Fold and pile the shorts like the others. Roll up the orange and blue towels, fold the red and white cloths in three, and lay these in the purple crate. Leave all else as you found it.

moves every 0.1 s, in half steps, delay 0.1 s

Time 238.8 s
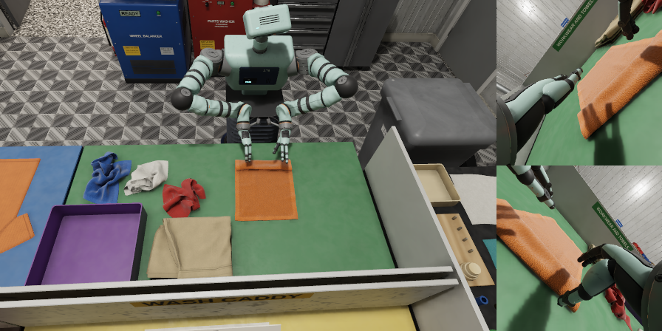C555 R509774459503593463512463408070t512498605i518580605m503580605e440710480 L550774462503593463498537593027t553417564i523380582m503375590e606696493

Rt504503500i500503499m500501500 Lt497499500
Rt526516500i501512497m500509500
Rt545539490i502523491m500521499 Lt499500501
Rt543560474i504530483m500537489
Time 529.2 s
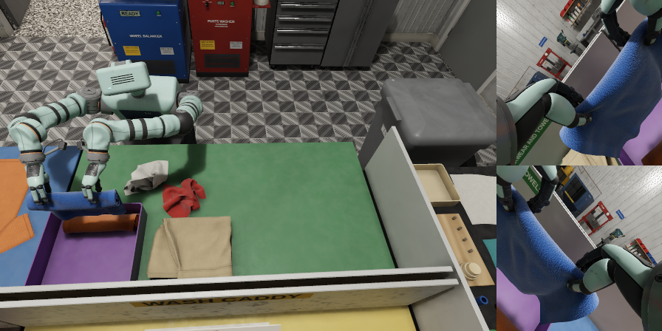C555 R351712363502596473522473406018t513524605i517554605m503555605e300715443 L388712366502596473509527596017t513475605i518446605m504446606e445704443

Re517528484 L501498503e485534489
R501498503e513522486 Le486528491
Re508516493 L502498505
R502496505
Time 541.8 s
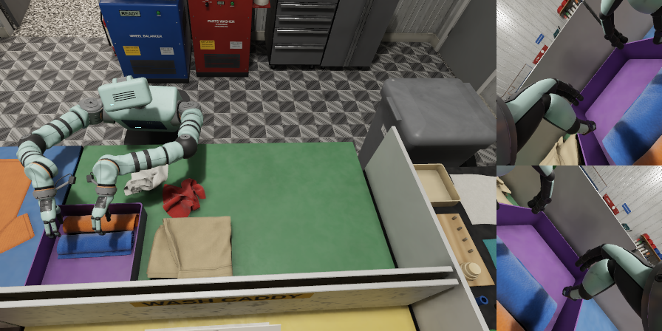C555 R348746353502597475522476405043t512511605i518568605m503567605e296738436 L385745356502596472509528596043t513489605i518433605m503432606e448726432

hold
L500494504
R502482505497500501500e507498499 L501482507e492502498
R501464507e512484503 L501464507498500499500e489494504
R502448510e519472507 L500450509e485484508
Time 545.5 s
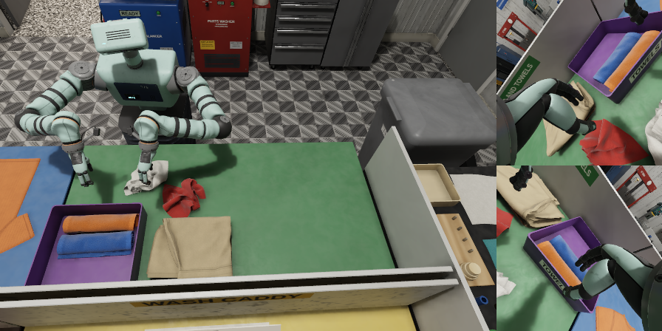C555 R366734399499600509522509403044t512511605i518568605m503567605e299716448 L418734403499600508509492599044t513489605i518433605m503432606e481719453

R516512545511500501500 L530514545513500500500
R510506527 L516506527
hold
hold
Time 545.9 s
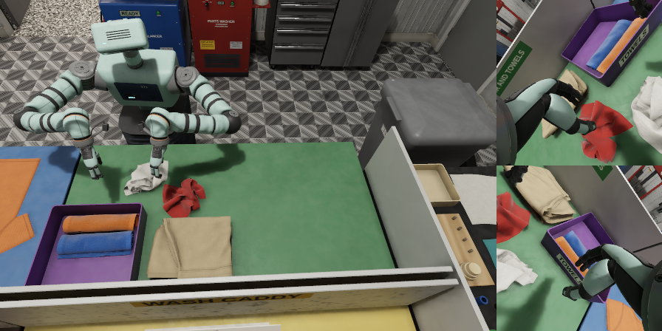C555 R370737409498599516521516404044t512511605i518568605m503567605e299715448 L424737412499599516509484598044t513489605i518433605m503432606e489718458

hold
R498496504
hold
hold
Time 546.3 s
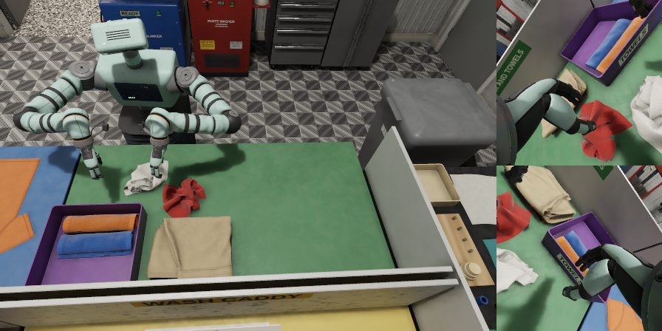C555 R369737409499599517522517404044t512511605i518568605m503567605e299715448 L424737412499599516509484598044t513489605i518433605m503432606e489718458

hold
hold
B499502499
B497508495
L501496503 B494517490
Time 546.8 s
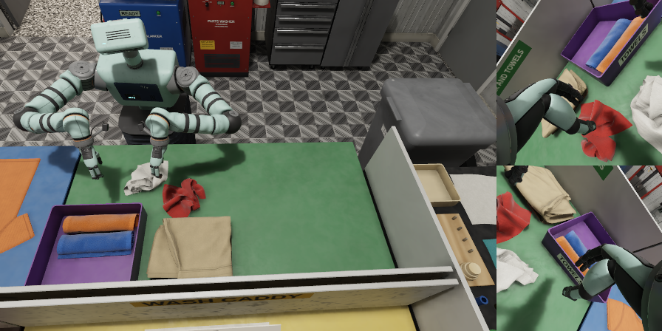C555 R369737409499599517522517404044t512511605i518568605m503567605e299715449 L424737412499599516509484598044t513489605i518433605m503432606e490718458

B491526485
B488534480
B486541476
B484548472
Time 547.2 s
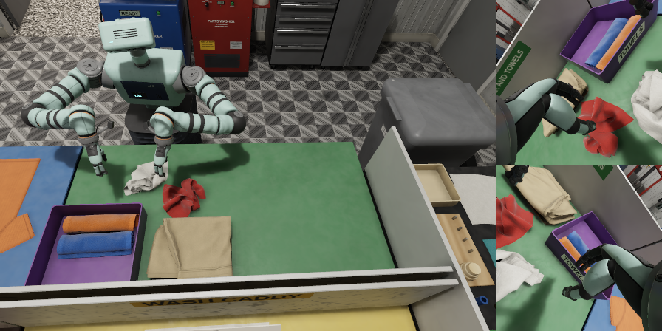C555 R374737413500599517517516403044t512511605i518568605m503567605e305714456 L429737414500599516514484598044t513489605i518433605m503432606e496718457

B482554469
B480558466
B479561464
B479564463
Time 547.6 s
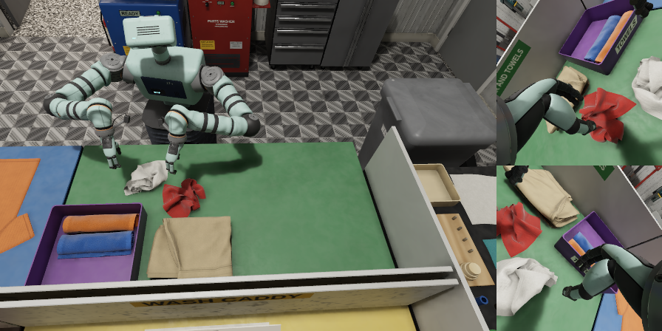C555 R385737422501599517508517402044t512511605i518568605m503567605e321715471 L440737418502599516523484596044t513489605i518433605m503432606e511718454

B479565463
B479564463
B479562464
B480559466
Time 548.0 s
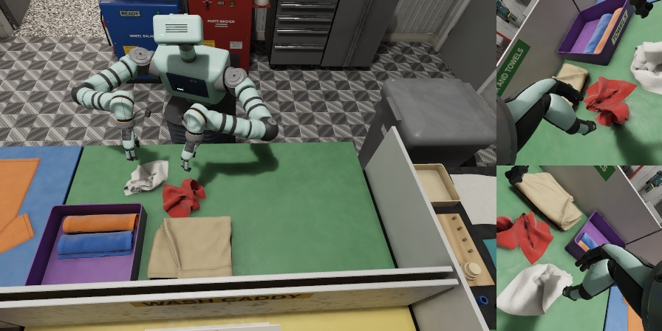C555 R400737431503599516497516401044t512511605i518568605m503567605e341715488 L454737421503599516534484593044t513489605i518433605m503432606e528718449

B481555468
B483550471
B485543475
B488536479
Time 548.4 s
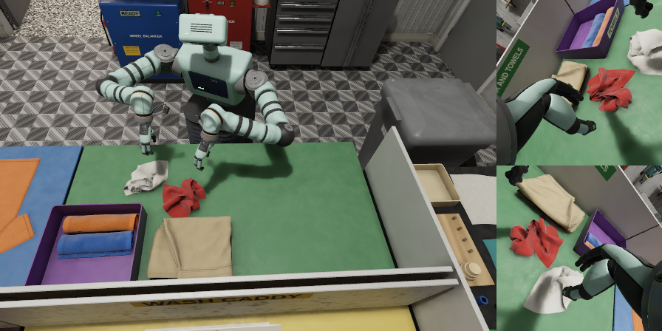C555 R414737438504599516487516402044t512511605i518568605m503567605e361715500 L467737422505599516543484589044t513489605i518433605m503432606e543718443

B490528483
B493519488
B496511494
hold
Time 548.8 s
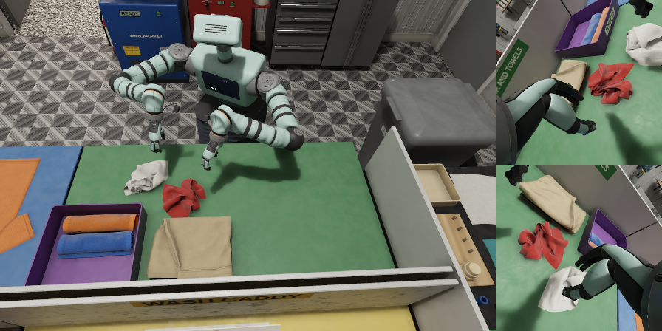C555 R421737441505599516482517403044t512511605i518568605m503567605e371715506 L473737422506599515547484587044t513489605i518433605m503432606e550718439

hold
hold
hold
hold
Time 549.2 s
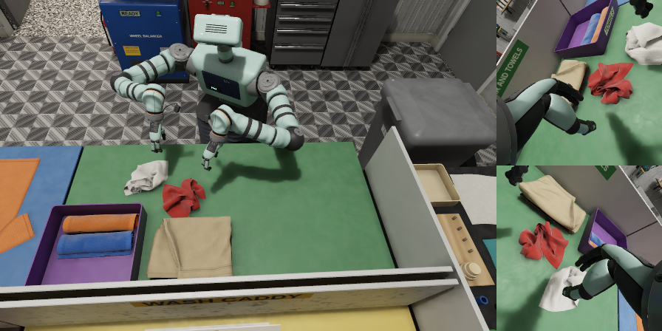C555 R421737441505599516482517403044t512511605i518568605m503567605e372715506 L473737422506599515548484586044t513489605i518433605m503432606e551718439

hold
hold
hold
R499506497499506502500i500499500 L502500496497504501500
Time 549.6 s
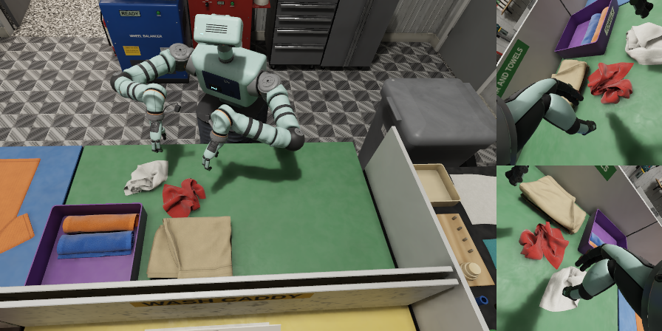C555 R422737441505599516482516403044t512511605i518568605m503567605e372715506 L473737423506599515548484586044t513489605i518433605m503432606e551718439

R500516491497512501500t501501500 L504502491497506501500t500499500i500501500m500501500
R501524485496516503500m501499500 L507502486497508501500
R500528482496518503500t500501500m501500500 L506504483496510503500
R500530480496520503500t500505500i500497500m500499500 L507504481496512505500t500495500i499503500m500502500
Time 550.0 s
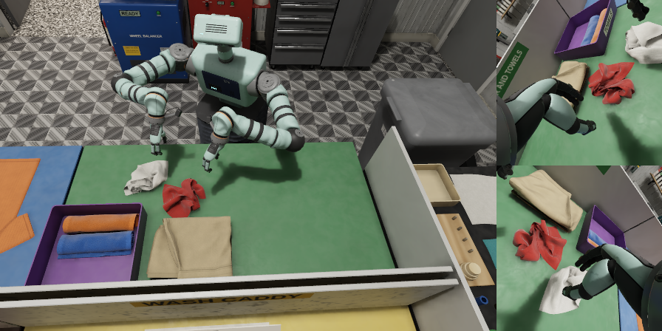C555 R421740439505599514476515404043t513511605i518567605m503567605e373716505 L474738421506599514550485585043t513488605i518433605m503433606e552720439

R499534479494522504500t500502500i500498500m500498500 L508506479495512502500t500498500i500502500
R499536478494524504500t500503500i500498500 L508506477495512502500t500496500i500503500
R500538476496526505500t500501500m500498500 L508506477494514504500t500500499i500501500
R499538475496526505500t500503500i500497500m500499500 L508506477494514504500t500499500i500501500m500502500
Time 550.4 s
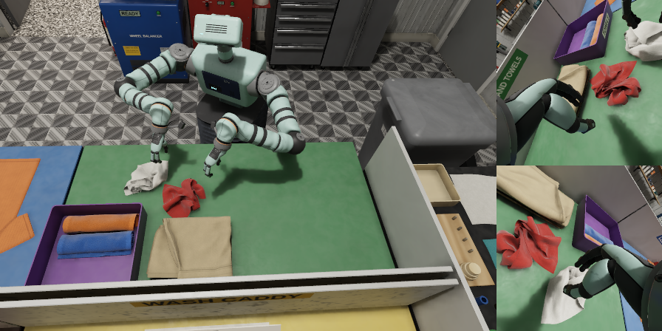C555 R421749433505599510458511410038t513514605i518565605m504565605e376718502 L475740415505599510559489580038t513485605i518436605m503435606e554726440

R499538475494524504500t500507499i500495499m500498500 L507506475495514502500m500501500
R499540475494524504500t500502500i500499500m500499500 L507506475495514502500t500496500i500503500m500502500
R498540477494526504500t500499500i501500500m500498500 L508506477496514505500t500499500i500502500m500502500
R499536478494524504500i500501500 L508506477496512505500t500497500i500503500
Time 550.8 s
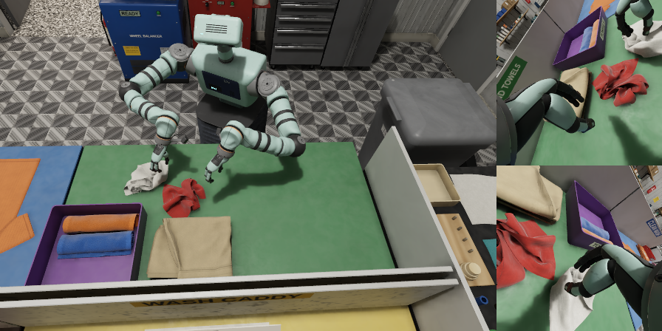C555 R421758427504600506441507419031t513519604i518561605m504563605e382722498 L477742409503600506568494573035t513484605i518437605m503436606e555731441

R499534478494522504500t500499500i500499500m500498500 L508506479495512502500t500501500i500501500e494528504
R500532482496522505500 L507506481495510502500t499500500m500501500
R499530484496520503500t500501500 L506504483495510502500t500499500i500501500
R498524486496516503500t500505499i500498500m500499500 L504502486495510502500t500499500i500501500m500501500
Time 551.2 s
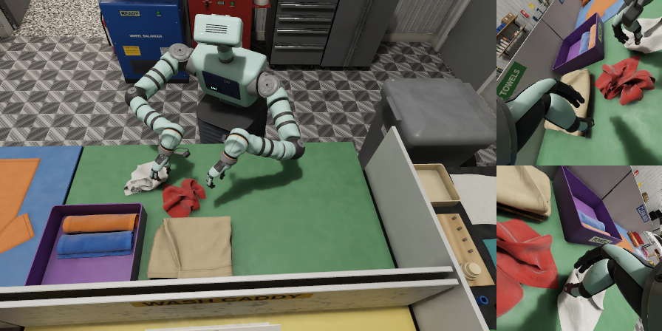C555 R421767422501600502427503431032t513517605i518561605m504562605e388725494 L479744403501600502574497567032t513483604i518439605m504438605e555736442

R499518488496512503500t500501500i500499500 L502502490497508501500i499500500
R500508496497508501500 Li500499500
L500496500
hold
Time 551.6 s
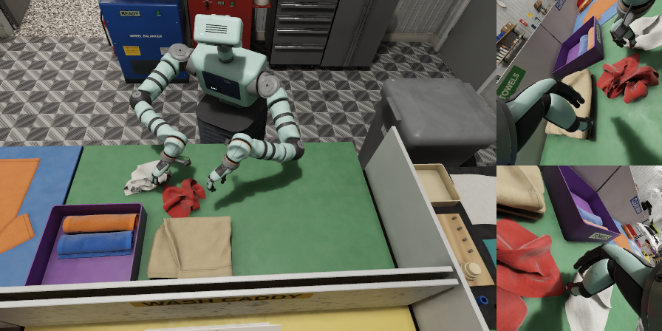C555 R420771418500600500421500439029t513519604i518560605m504561605e392727492 L480745400500600500578499563030t513482604i517440605m504439605e555738442

hold
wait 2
R499498502
R497498501
hold
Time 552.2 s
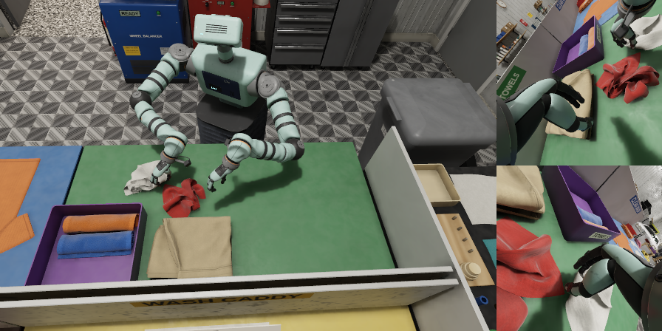C555 R420771418500600500421500439029t513518604i518560605m504561605e392727492 L480745400500600500578500563030t513482604i518439605m504439605e555738442

hold
R496510503499502502500
R494524504499504502500
R494532504497506501500
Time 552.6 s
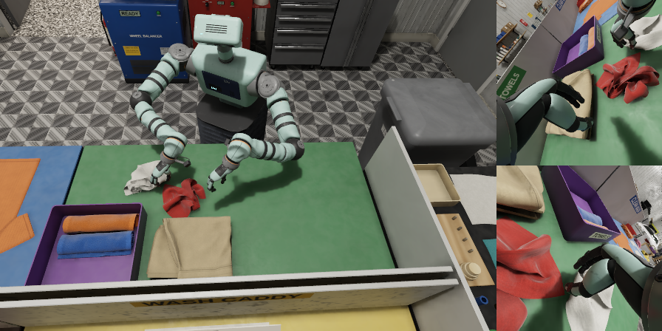C555 R420773418500600500421500439029t513518604i518560605m504561605e392728492 L480745400500600500578500563030t513482604i518439605m504439605e555738442

R493534501497508501500
R493532501499508502500
R495528502499506502500
R496520503
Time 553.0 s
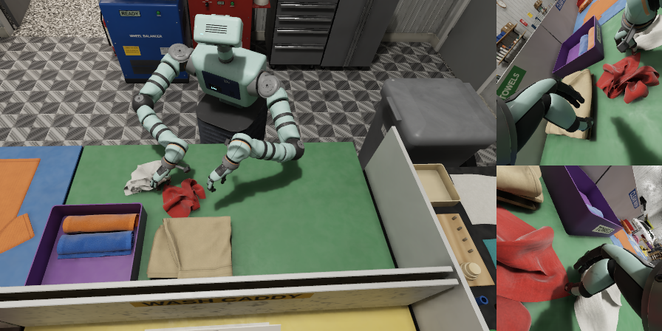C555 R419781418499600499417498444029t513518604i518560605m504561605e394732492 L480745400501600500578499563030t513482604i518439605m504439605e555738442

R498514504
R498510504
R500508504
R501504503
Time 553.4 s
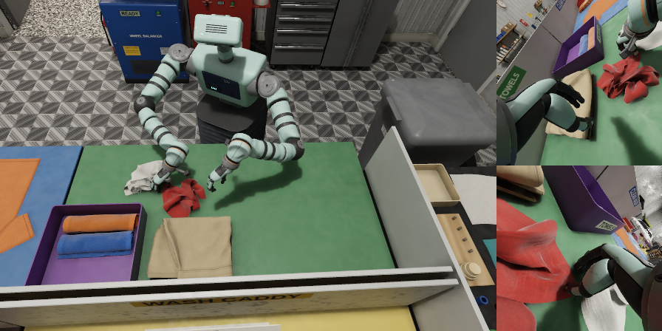C555 R418785418498600499417498444029t513518604i518560605m504561605e394734492 L480745400501600500578500563030t513482604i518439605m504439605e555738442

Rt500501500i500499500m500499500
R500504504499500502500t500503500i500498500
R500504504t500501500m500498500
R500504504t500502500m500499500
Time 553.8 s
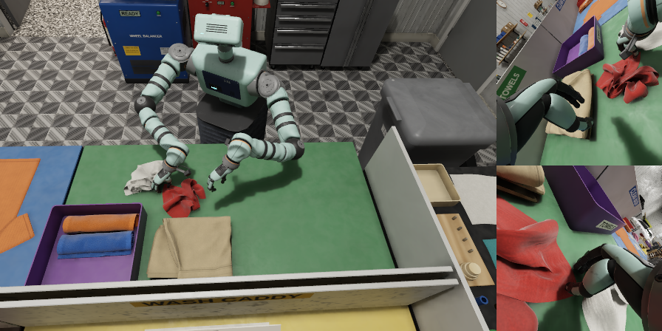C555 R419785418498600499417497444027t512520604i518559605m504560605e395735492 L480745400500600500578500563030t513482604i518439605m504439605e555738442

Rt501506499i500496499m500498499
R500504504t500500501i500500501m500499500
R500504504t500502500i500498500
R502504505t500499501m500499501
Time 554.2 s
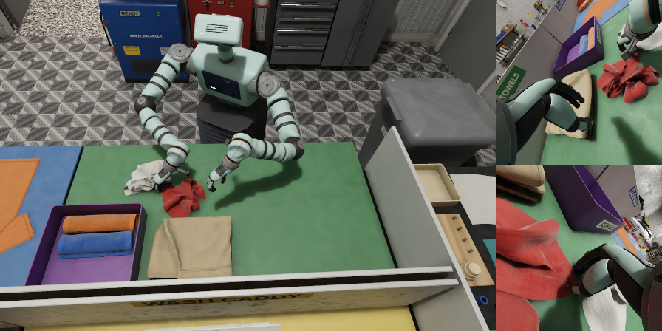C555 R419785418498600499417497444022t513523604i518556605m504558604e395735492 L480745400500600500578500563030t513482604i518439605m504439605e555738442

R502504505499500502500t500503501i500496500m500496501
Rm500495500
R500504504t500502500i500498500m500499500
R500506504499500502500t501507498i500494499m500497499
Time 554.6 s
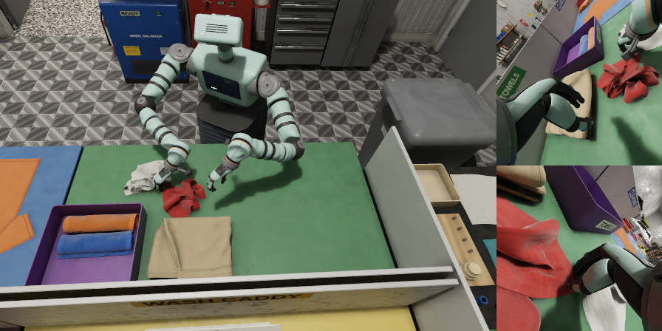C555 R419785419497600498417497444017t513525605i518554606m504555606e395735492 L480745400500600500578500563030t513482604i518439605m504439605e555738442

R502506505t501511497i500492498m500496499
hold
hold
R502500505t500503499i500497499m500498499
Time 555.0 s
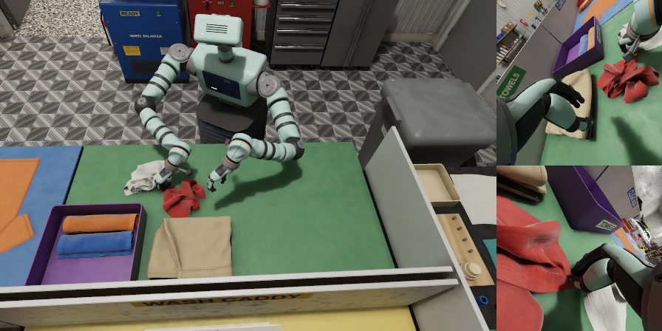C555 R420785419496600498417496445002t513534602i518547604m504551605e395735492 L480745400500600500578499563030t513482604i518439605m504439605e555738442

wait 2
Rm500499500
hold
Rt500502500
Ri499497499m500499500
hold
R501500503i500497499m500499500
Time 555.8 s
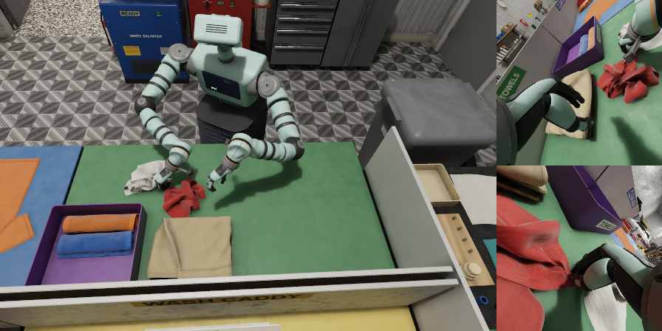C555 R420786419496600498417496445000t514537602i517546604m504549604e395735492 L480745400500600500578500563030t513482604i518439605m504439605e555738442

Rt500502499i500497499m500499500
hold
Rm500499500
hold
R499492506
R498486508501498498500
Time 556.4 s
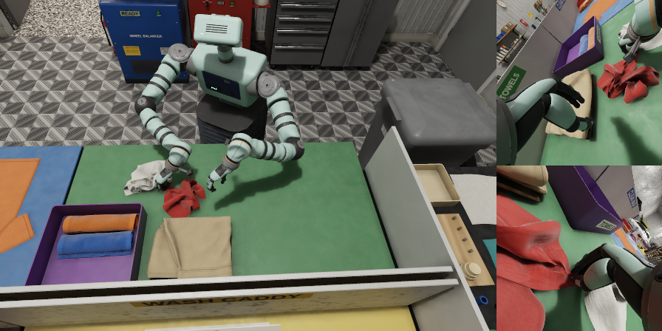C555 R420786419496600498417496445000t513537601i517545603m504547604e395735492 L480745400500600500578500563030t513482604i518439605m504439605e555738442

R498478510
R497474512502498496500
R497472512502496496500
R498472510502496496500t500494503i500503502m500500501
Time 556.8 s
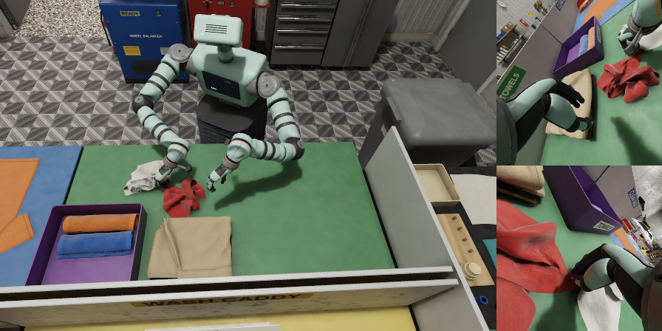C555 R420781421498600499418498443000t513537601i517545603m504547604e393733493 L480745400500600500578500563030t513482604i518439605m504439605e555738442

R498476510t500497503i500500502m500498501
R498482508501498498500i500499501m500497501
R499488506t500503501i500495500m500496501
Rm500498500
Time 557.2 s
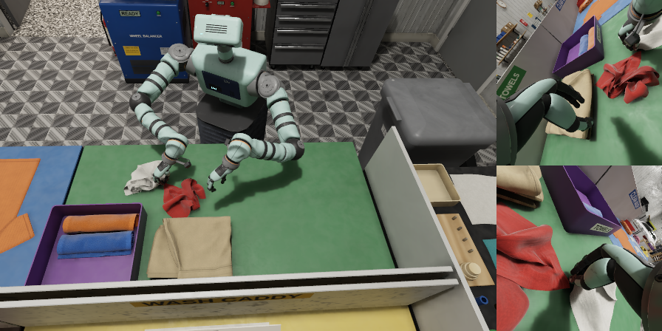C555 R419777422500600500419500441000t513534604i517545605m504545605e390731494 L480745400500600500578500563030t513482604i518439605m504439605e555738442

Rt501505498i500496498m500499499
Rt501510496i500493497m500497498
Rt501510496i499493497
R502498496500502500500t501506498i499496499m500499500
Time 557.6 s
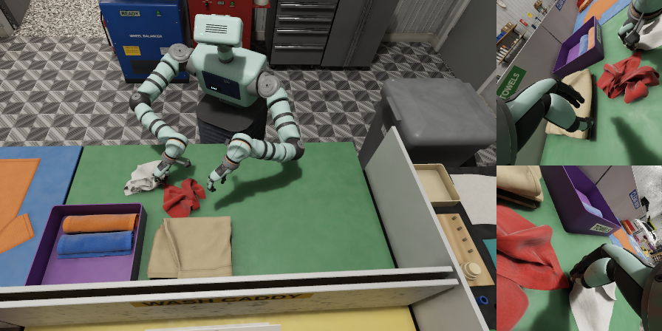C555 R419777422500600500419500441000t512536604i518543605m504543605e390731494 L480745400500600500578500563030t513482604i518439605m504439605e555738442

R507502481499506502500t501495501i500506501m500508502
R510504474498506504500t501481502i500514501m500518502
R507502486t501475501i501522501m500520501
Rt500479499i500520499m500514499
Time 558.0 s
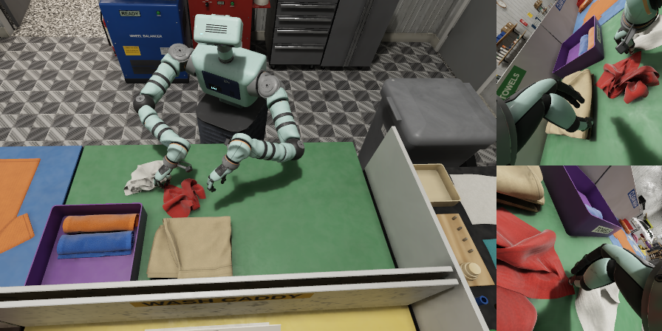C555 R421778418498600500417498444014t513526605i518552606m504555606e395731492 L480745400501600500578499563030t513482604i518439605m504439605e555738442

R500496504t500488499m500511499
R500500504
R501510503i500502500m500504500
R499516502
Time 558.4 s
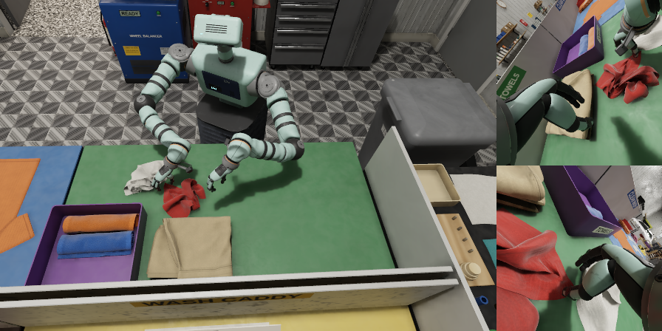C555 R421779418498600499417498444045t513510605i518568605m504568605e396731491 L480745400501600500578500563030t513482604i518439605m504439605e555738442

R499518502
R498520504
R498520504
R498516504
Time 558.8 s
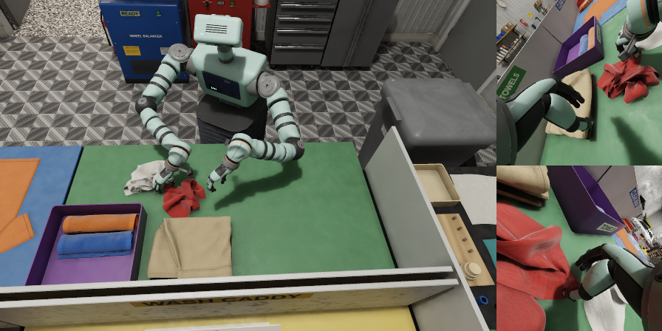C555 R421784417498600499417498444046t513510605i518568605m504569605e396734492 L480745400500600500578499563030t513482604i518439605m504439605e555738442

hold
R500504504t500503500i500499500m500499500
Rt500507500i500496500m500498500
R499504502t500503500i500497500m500497500
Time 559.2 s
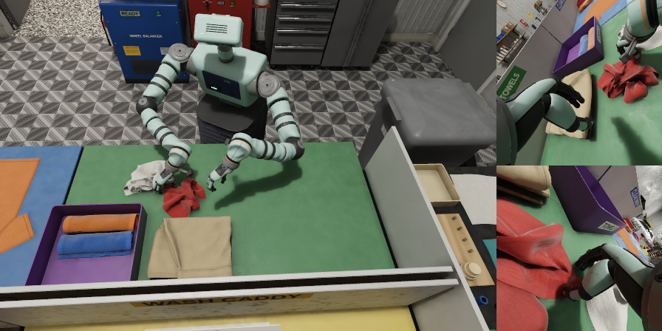C555 R421785417499600499417498444045t513510604i518568605m504568605e397735492 L480745400500600500578500563030t513482604i518439605m504439605e555738442

R497504501t500505500m500498500
Rt500501500
Rt500503500i500498500m500499500
Rt500501500i500499500
Rt500502500i500499500
R496504503t501507500i500497500m500498500
Rt500504500m500497500
Rt500505500i500498500m500497500
Rt500503500i500498500m500499500
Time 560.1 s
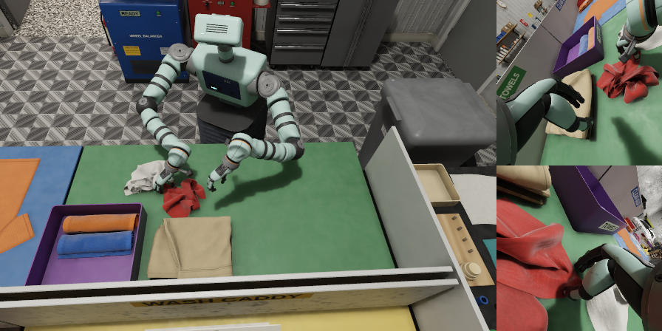C555 R421785417499600499417499444038t512512604i518562605m504563605e397735492 L480745400500600500578500563030t513482604i518439605m504439605e555738442

Rt501508499i500496499m500498499
Rt500504500i500501500m500499500
Ri500498500m500499500
Rt501506500i500496500m500497500
R496504503t501511498i500492498m500496499
Rt501512498i500493498m500496499
R497502501496502503500i500495499m500496499
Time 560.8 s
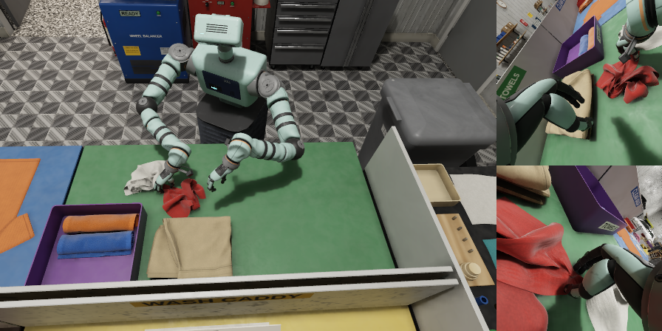C555 R421785417499600499417499444027t513517604i518556605m504559605e397735492 L480745400500600500578500563030t513482604i518439605m504439605e555738442

Rt501506500i500497500
R498500504499500502500i500497500m500497500
Rt500501500i500499500
Rt500499501i500500501
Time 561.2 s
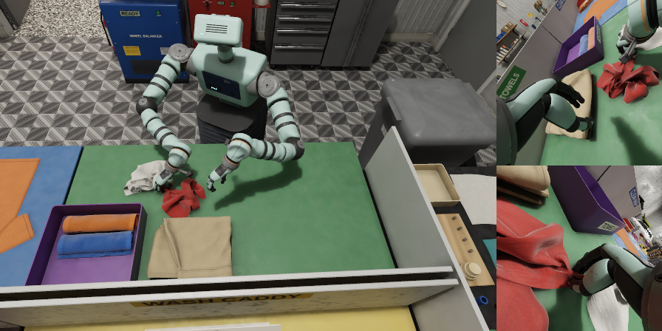C555 R421785417498600498417497444013t514527603i518550604m504555604e397735492 L480745400500600500578500563030t513482604i518439605m504439605e555738442

hold
Rt499497501i500502501m500501501
R497502501t499496502i500505501
Rt499495502
Rt499497501i500501500
R498504504499500502500t500502500i500495499m500499500
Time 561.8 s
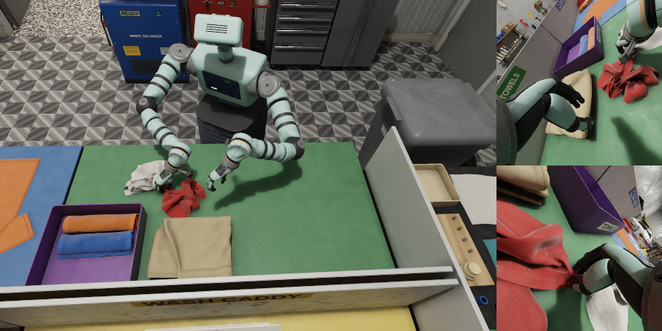C555 R420785417498600498417497444016t513526604i518555605m504555605e397735492 L480745400500600500578500563030t513482604i518439605m504439605e555738442

Rt500506498i500492498m500497499
R496504503499500502500t500508498i500493498
Rm500497499
hold
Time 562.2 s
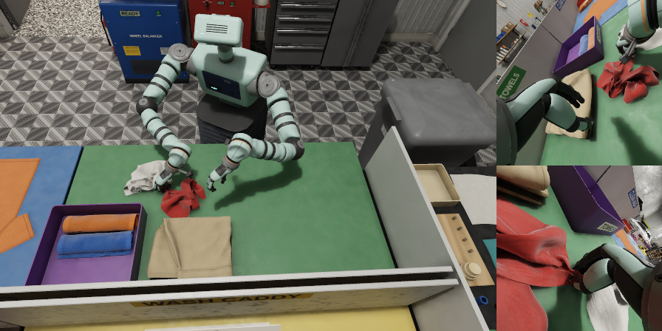C555 R420785417497600498417496444007t513531602i518548604m504553604e397735492 L480745400500600500578500563030t513482604i518439605m504439605e555738442

Rt500502500i500498500
Rt500502500i500497500m500499500
R497500501m500499500
Rt500503499i499496499m500498500
hold
Rt500504499m500498500
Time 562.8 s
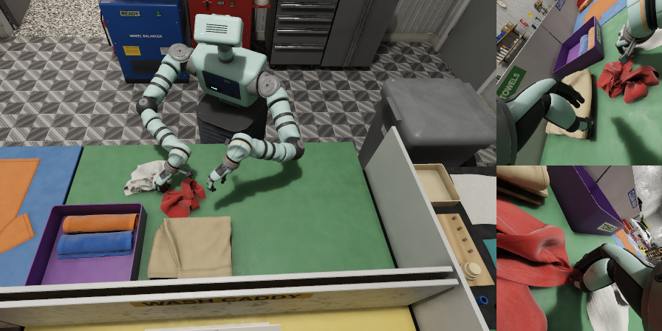C555 R420785416496600498417496444002t513533602i517546604m504550604e397735492 L480745400500600500578500563030t513482604i518439605m504439605e555738442

hold
Ri500496499
hold
Rm500499500
Rt501505499
Rm500498499
Ri500495498
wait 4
R498498504
R498492504
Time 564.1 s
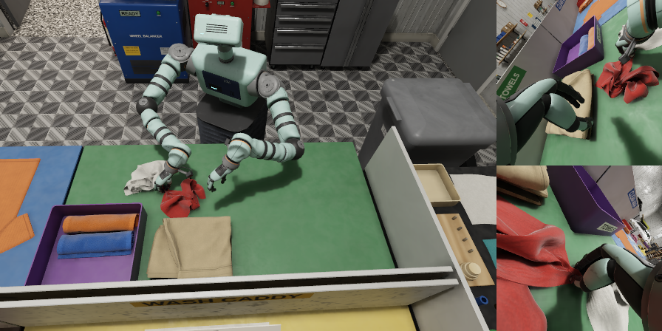C555 R420785416496600498417496444001t513534603i518546604m504549604e397735492 L480745400500600500578500563030t513482604i518439605m504439605e555738442

R500484504
R500476504
R500472504500498500500
R499470506501498498500
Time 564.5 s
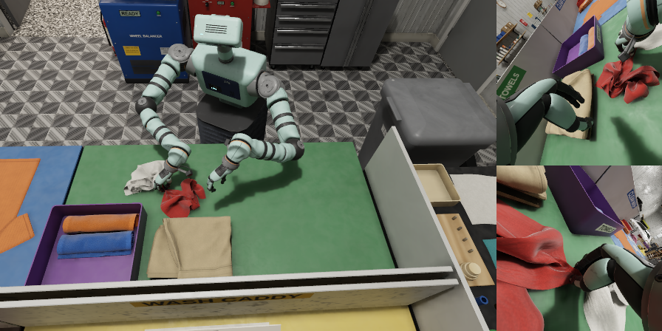C555 R420783417496600498417496444001t513534603i518546604m504548604e396734492 L480745400501600500578499563030t513482604i518439605m504439605e555738442

R498468510502498496500
R495466511502498496500
R496466514502498496500
R497468516
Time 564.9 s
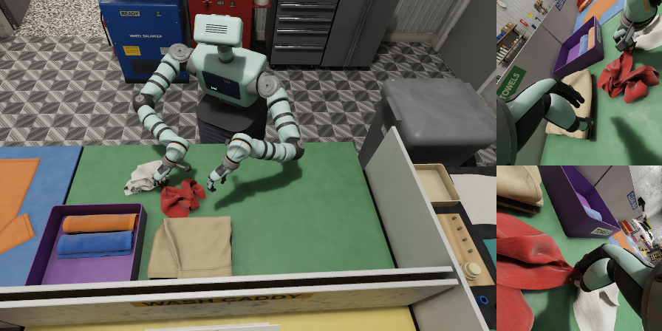C555 R420777418498600499418498443001t513534603i518546604m504548604e394731492 L480745400500600500578500563030t513482604i518439605m504439605e555738442

R496470518503496499500
R493472519
R492474523501496498500
R487474527501494498500
